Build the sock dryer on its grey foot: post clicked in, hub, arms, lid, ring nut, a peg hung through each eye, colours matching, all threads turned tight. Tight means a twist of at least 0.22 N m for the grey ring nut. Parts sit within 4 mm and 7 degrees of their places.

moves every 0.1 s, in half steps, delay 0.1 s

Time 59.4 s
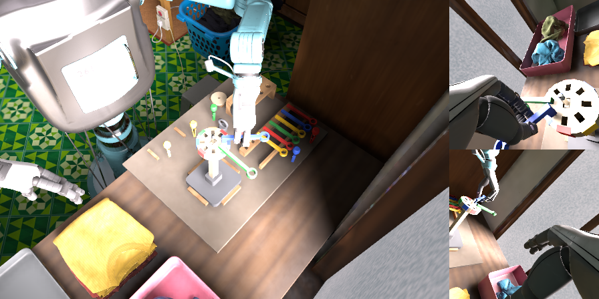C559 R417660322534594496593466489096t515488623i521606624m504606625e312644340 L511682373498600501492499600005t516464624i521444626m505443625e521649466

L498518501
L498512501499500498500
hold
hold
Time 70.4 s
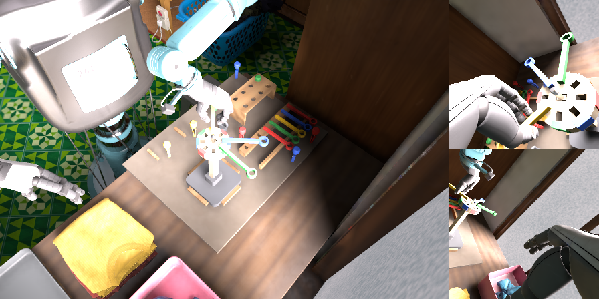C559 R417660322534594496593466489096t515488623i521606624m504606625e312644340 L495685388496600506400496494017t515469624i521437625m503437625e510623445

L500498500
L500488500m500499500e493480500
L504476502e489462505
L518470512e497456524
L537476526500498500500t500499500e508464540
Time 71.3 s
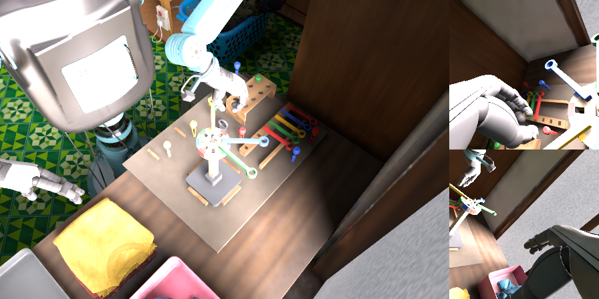C559 R417660322534594496593466489096t515488623i521606624m504606625e312644340 L507681397495600505401496489015t515468624i521438625m504437625e513616456

L597560565499468498500e527536559
L594564565498464497500t500502501i500499501e519534547
L592566562498462497500
L592568562498460497500
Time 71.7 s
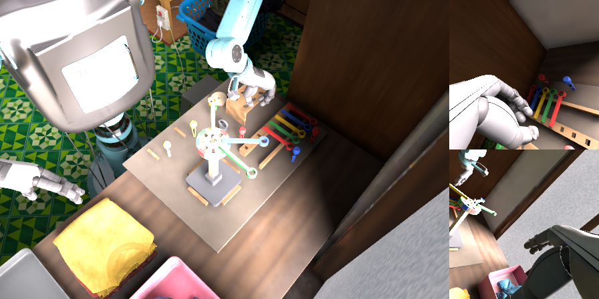C559 R417660322534594496593466489096t515488623i521606624m504606625e312644340 L527693411495600502406496467017t515469624i521437625m504437625e519623470

L590572560498460497500
L589574561499462496500
L588576559499466496500e506538513
L585576556498470497500e505544511
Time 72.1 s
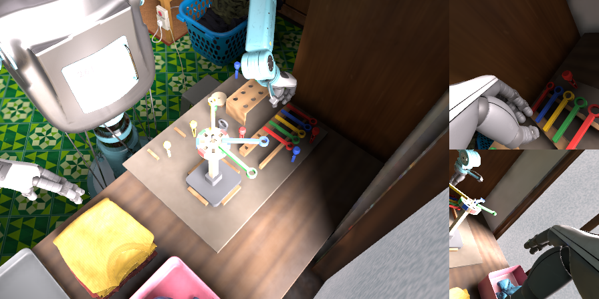C559 R417660322534594496593466489096t515488623i521606624m504606625e312644340 L547709424497600500419497442017t515469625i521437626m504437625e522633476

L575568551498476497500e504550509
L563560544499482498500e502546506
L544542530499490498500
L526528517499494498500
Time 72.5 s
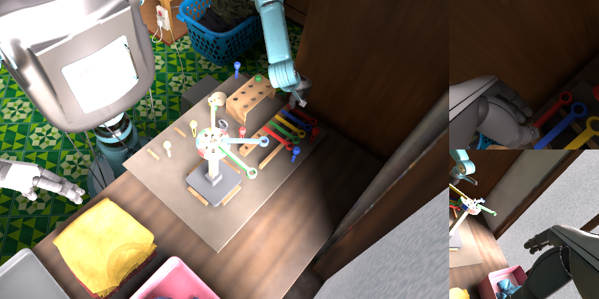C559 R417659322534594496593466489096t515488623i521606624m504606625e312644340 L563723435498600499431498428017t515469625i521437626m504437625e523643478

L512512507
hold
hold
hold
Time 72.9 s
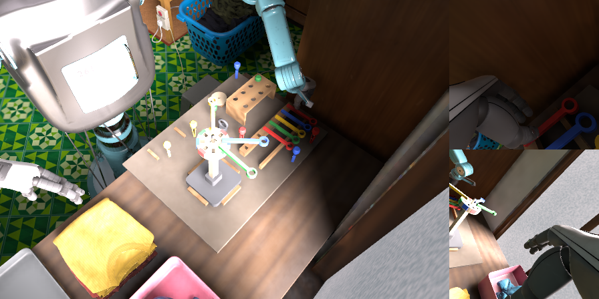C559 R417660322534594496593466489096t515488623i521606624m504606625e312644340 L567727438499600498433498426017t515469625i521437626m504437625e522645478

L499510498502502499500
L499522498
L500534500
L500538500
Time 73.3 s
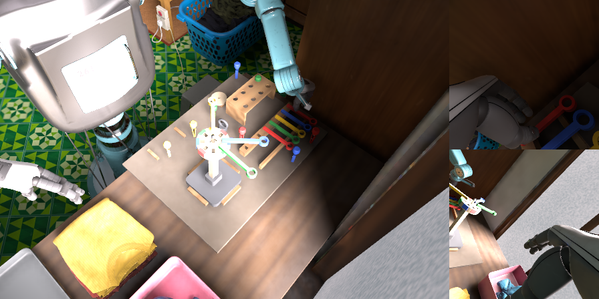C559 R417660322534594496593466489096t515488623i521606624m504606625e312644340 L566730437499600499432499426017t515469625i521437626m504437625e522646477

L500532500
L500522500t500496500i500503500m500502500
L499512498t500494500i500506500m500505500
Li500506500
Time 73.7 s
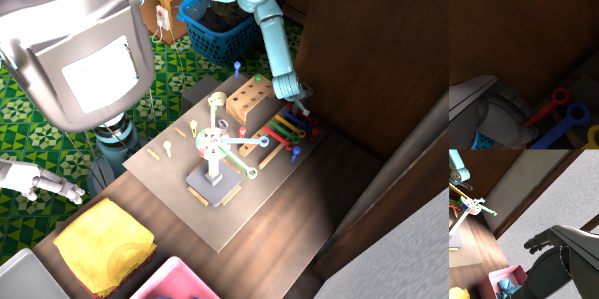C559 R417660322534594496593466489096t515488623i521606624m504606625e312644340 L566736437499600499432499426014t515467625i521439626m504438625e522650475

L500500500t500495500i500506500m500505500
Lt500499500i500501500m500505500
Lt500497499i500503499m500501500
Lt501490496i499507497m500501498
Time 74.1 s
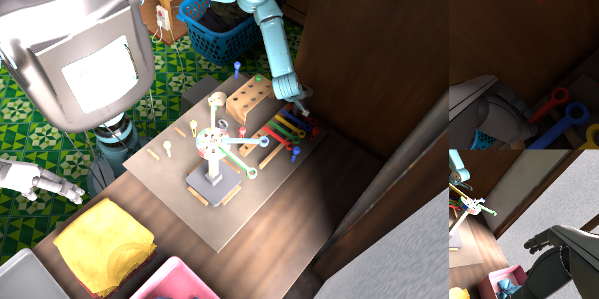C559 R417660322534594496593466489096t515488623i521606624m504606625e312644340 L566736437499600499432499426008t515465625i521443626m504443626e522650475

Lt502484494i499510496m501503498
Lt502483494i499511496m501504498
hold
L500498500
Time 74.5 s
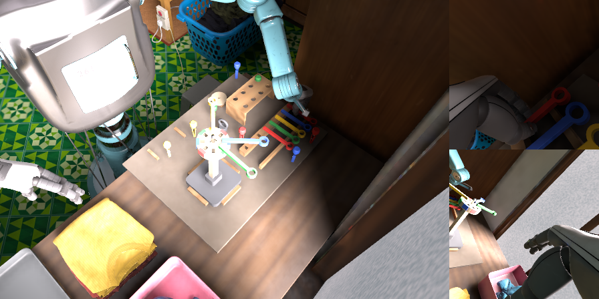C559 R417660322534594496593466489096t515488623i521606624m504606625e312644340 L566736437499600499432499426005t515463624i521443626m505442625e522650475

L500486500m500505498
L500470500
L493456497500502500500e503470512
L483448492500506500500
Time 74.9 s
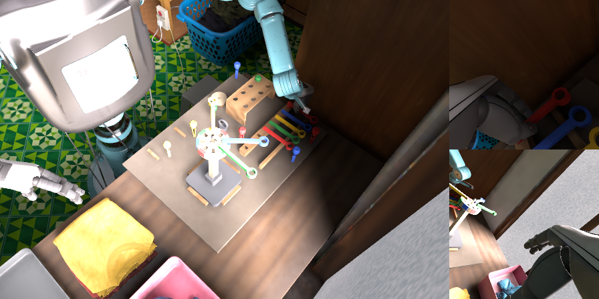C559 R417660322534594496593466489096t515488623i521606624m504606625e312644340 L566732437499600499432499426005t515463624i521443626m504443625e522649476

L461436478500514500500
L441426465500522500500
L427418452498530501500
L419416443498538501500e497454507
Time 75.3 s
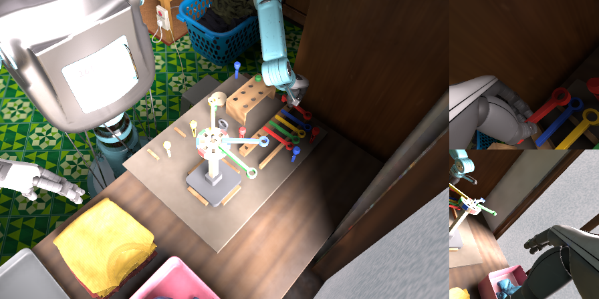C559 R417660322534594496593466489096t515488623i521606624m504606625e312644340 L557718432499600499424499435005t515463624i521443626m504443625e523641480

L416418438500544500500e496454493
L417422433500548500500e494458484
L416424428498552501500e494462480
L417426426499554503500e490460471
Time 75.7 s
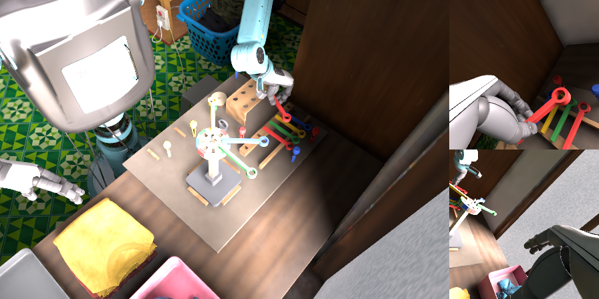C559 R417660322534594496593466489096t515488623i521606624m504606625e312644340 L539701418499600498407499464005t515463624i521443626m504443625e522632480

L417430423499554503500e488460465
L416434421498556501500e486462461
L416436417498556501500e484462458
L416438414499556503500e482464455
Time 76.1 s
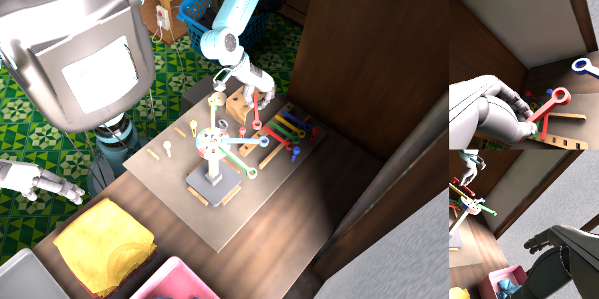C559 R417660322534594496593466489096t515488623i521606624m504606625e312644340 L522686401498600498400498504005t515463624i521443626m504443625e519623473

L418442413499554503500e479468451
L418446410497552502500e474472443
L416452407497548502500
L418462406498544501500
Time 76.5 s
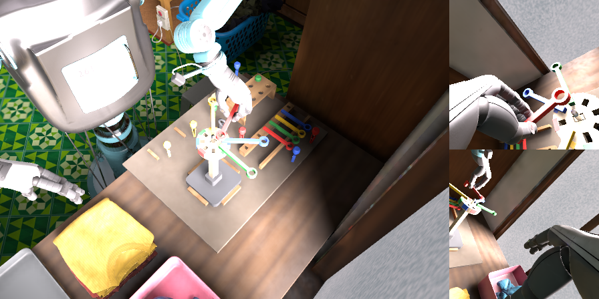C559 R417660322534594496593466489096t515488623i521606624m504606625e312644340 L504674382496600498409497542005t515463624i521443626m504443625e515616462

L419476407499538503500
L426492415499532503500e462500429
L443518437498524501500e472506447
L463538460497516499500
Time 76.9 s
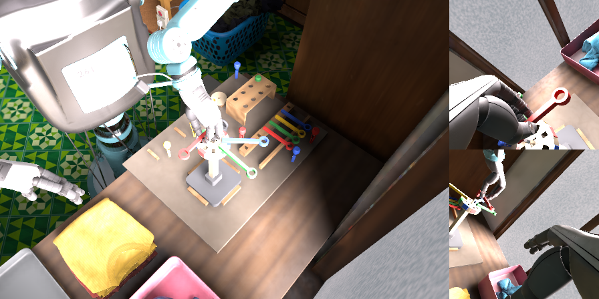C559 R417660322534594496593466489096t515488623i521606624m504606625e312644340 L488670364495600500424496564005t515463624i521443626m504443625e507615446

L483542482498508501500
L497534495
L500518500
hold
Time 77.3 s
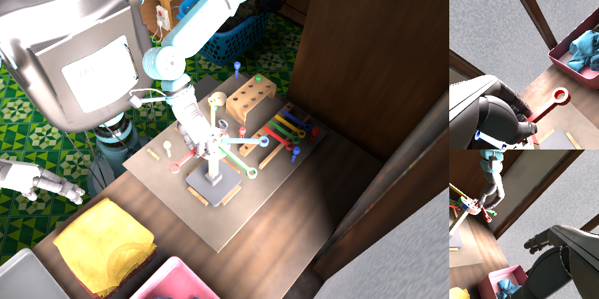C559 R417660322534594496593466489096t515488623i521606624m504606625e312644340 L484678360494600500427496568005t515463624i521443626m504443625e505618440

hold
hold
L501504502498500497500
L499508503496500493500
L497512502
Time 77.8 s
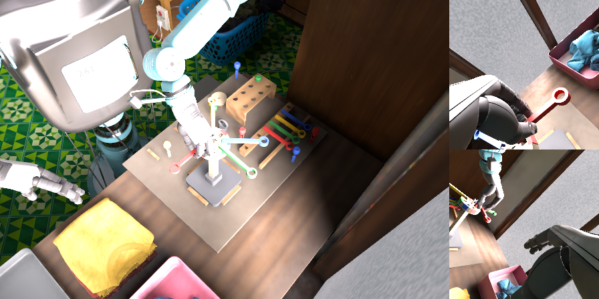C559 R417660322534594496593466489096t515488623i521606624m504606625e312644340 L484678360495600499427497568005t515463624i521443626m504443625e506619440

L498512501
L500516500t501485495
L501518502
L500520500
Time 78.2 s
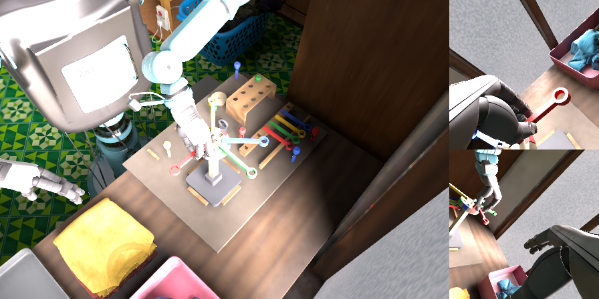C559 R417660322534594496593466489096t515488623i521606624m504606625e312644340 L484681360497600498427500568005t515463624i521443626m504443625e506620440

L500520500
L500512500
L500504500
hold
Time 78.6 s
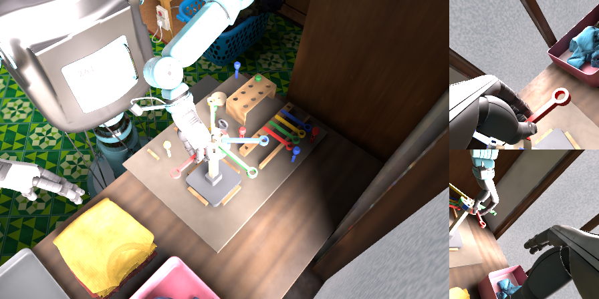C559 R417660322534594496593466489096t515488623i521606624m504606625e312644340 L484685360497600498427500568005t515463624i521444626m504443625e506622440

hold
Lt501492498i500506498m500502499
Lt499500500i500501500m500501500
Lt500501500i500499500m500499500
Lt500501500i500498500m500498500
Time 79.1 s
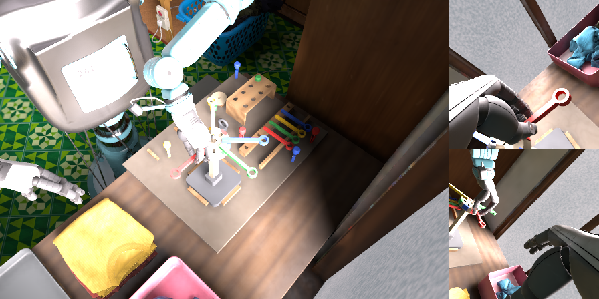C559 R417660322534594496593466489096t515488623i521606624m504606625e312644340 L484685360497600498427500568007t515464625i521443626m504443625e506622440

Lt500501500i500498500m500497500
Lt500502500i500497500m500497500
Lt500505499i500495499m500496500
hold
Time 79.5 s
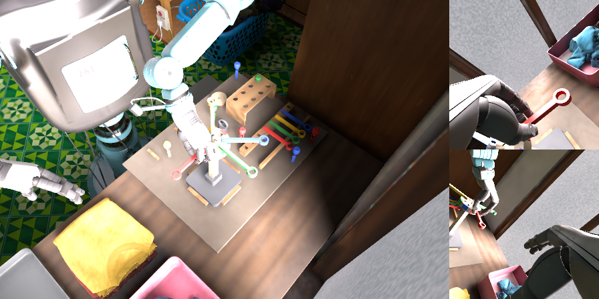C559 R417660322534594496593466489096t515488623i521606624m504606625e312644340 L484685360497600498427500568011t515466625i521440626m504440625e506622440

Lt500503500i500497500m500498500
hold
L500492500
L500478500
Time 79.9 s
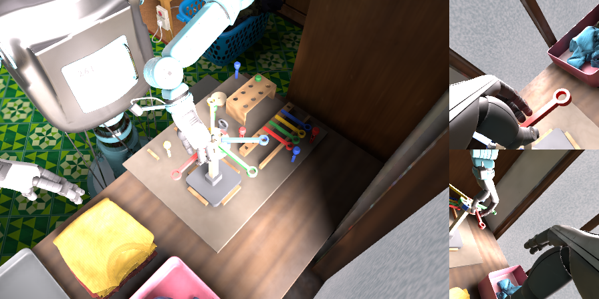C559 R417660322534594496593466489096t515488623i521606624m504606625e312644340 L484685360497600498427500568019t515471624i521436625m504437625e506622440

L509462511
L523450528
L547456553502492499500t501499500i500501500m500501500e524472558
L573474577502480499500e532478577
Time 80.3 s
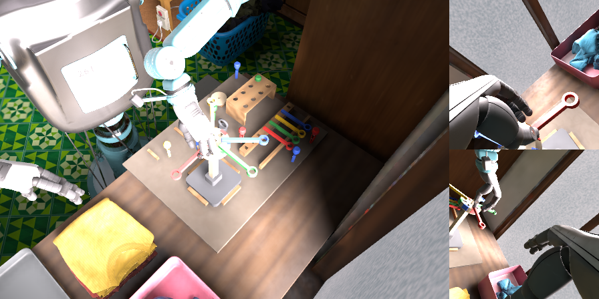C559 R417660322534594496593466489096t515488623i521606624m504606625e312644340 L486677363497600498427500568019t515471624i521436626m504437625e508619443

L588500588501464502500e536498579
L595520588501452502500t500499500e533512572
L595538585502442499500e525516555
L595550581503434498500e521522542
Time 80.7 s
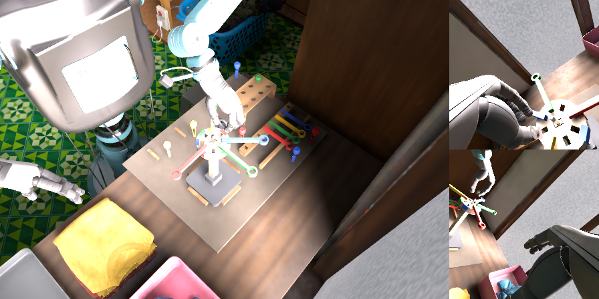C559 R417659322534594496593466489096t515488623i521606624m504606625e312644340 L503676380497600497413499549017t515470624i521437626m504437625e515617460

L594558577503428501500e518530531
L593566575503426501500e516532523
L592570573503426501500e513534516
L590572570503426501500
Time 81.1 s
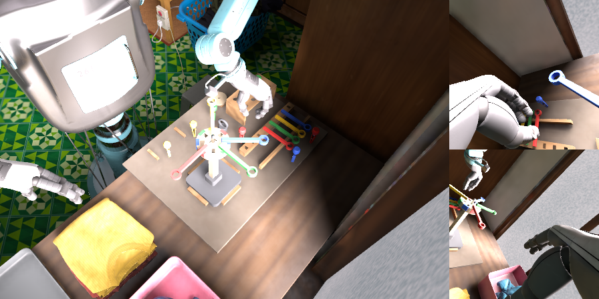C559 R417659322534594496593466489096t515488623i521606624m504606625e312644340 L523688397498600498400498501017t515469624i521437626m504438625e519623467

L586576568502428499500
L584582569502432499500
L583582567500440500500
L580584567500450500500e506542508
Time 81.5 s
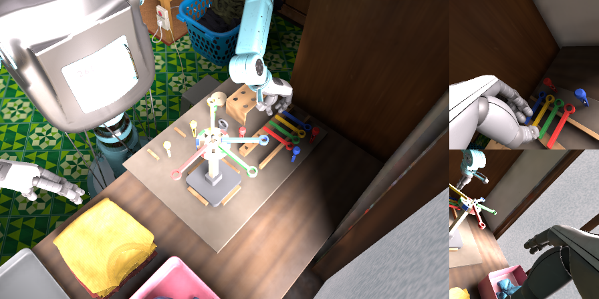C559 R417660322534594496593466489096t515488623i521606624m504606625e312644340 L542704412499600498413498450017t515469624i521437626m504438625e521633470

L572582565500462500500
L563574559502478499500
L548558547502490499500
L531540532
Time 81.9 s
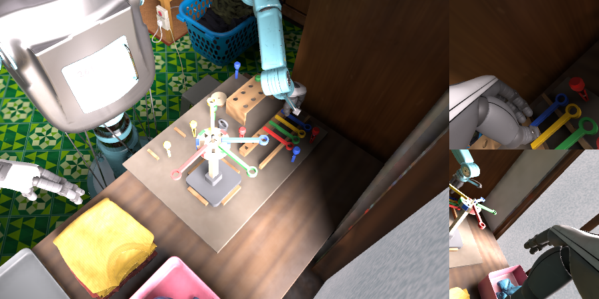C559 R417660322534594496593466489096t515488623i521606624m504606625e312644340 L557721426499600499431498427017t515469624i521437626m504438625e522642472

L516522516
L506510506
L500502500
hold
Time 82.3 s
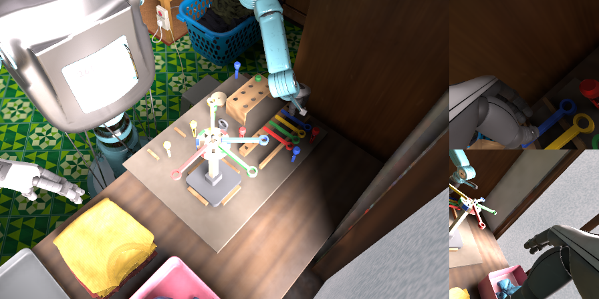C559 R417660322534594496593466489096t515488623i521606624m504606625e312644340 L562727431499600499432498426017t515469624i521437626m504438625e522645473

hold
hold
L498510501
L497522502
L497534502
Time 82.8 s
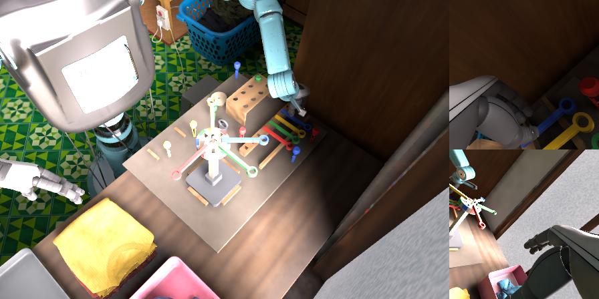C559 R417660322534594496593466489096t515488623i521606624m504606625e312644340 L561729431499600499432498426017t515469624i521437626m504438625e522646473

L497536502
L498532501
L500522500t500497500i500503500m500502500
Lt500495500i500506500m500504500
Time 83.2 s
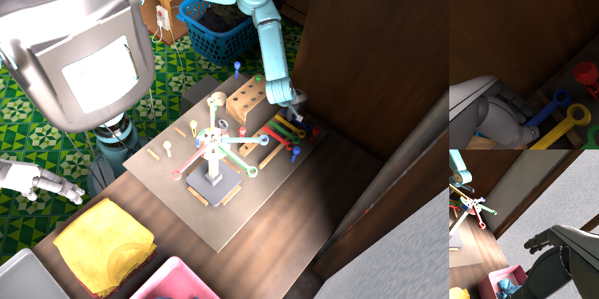C559 R417660322534594496593466489096t515488623i521606624m504606625e312644340 L561736431499600499432498426017t515469624i521437626m504438625e522650472

L500502500t500495500i500506500m500505500
Lt500495500i500506500m500505500
L500500500t500499500i500503500m500505500
Lt500497499i500503499m500500499
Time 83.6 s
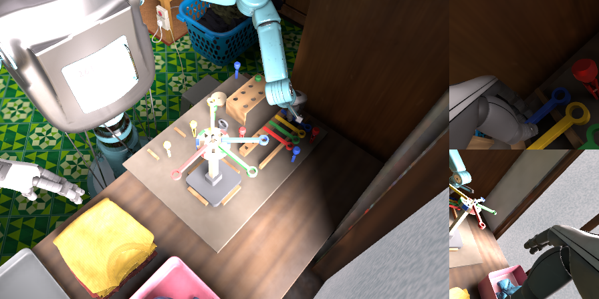C559 R417660322534594496593466489096t515488623i521606624m504606625e312644340 L561736431499600499432498426007t515465625i521443626m504443626e522650471

Lt501490496i500506497m500501498
Lt501484494i499509496m500503498
Lt501484494i499510496m500505498
Li499511496
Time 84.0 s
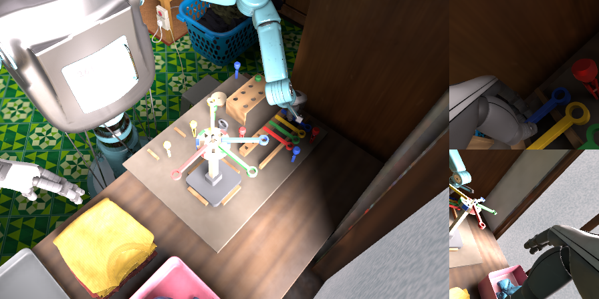C559 R417660322534594496593466489096t515488623i521606624m504606625e312644340 L561736431499600499432498426005t515463624i521443625m504442625e522650471

L500498500
L500488500
L500474500e502480506
L494460499500502500500e503474512
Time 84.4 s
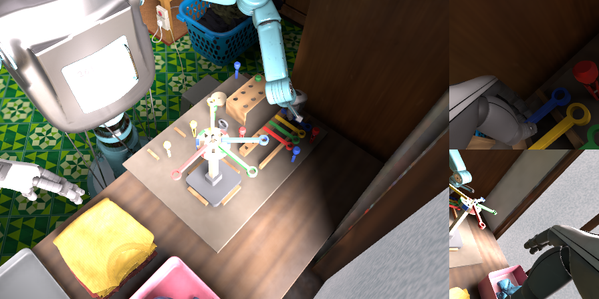C559 R417660322534594496593466489096t515488623i521606624m504606625e312644340 L561735431499600499432498426005t515463624i521443625m504443625e522650472

L488450496500506500500e504468517
L469442487500516500500e503460522
L452432479500528500500
L433422472500542500500
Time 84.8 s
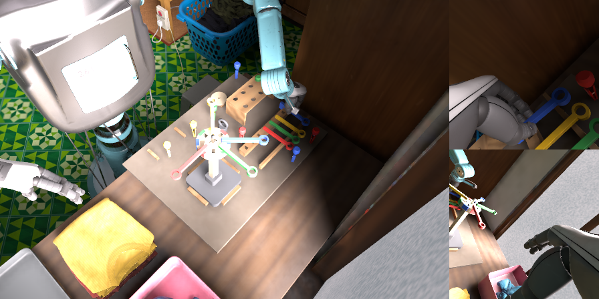C559 R417660322534594496593466489096t515488623i521606624m504606625e312644340 L556723429499600499426498432005t515463624i521443625m504443625e522643475

L422414466500554500500
L418412461500564500500
L417414459498572501500e495454532
L416416457498578501500
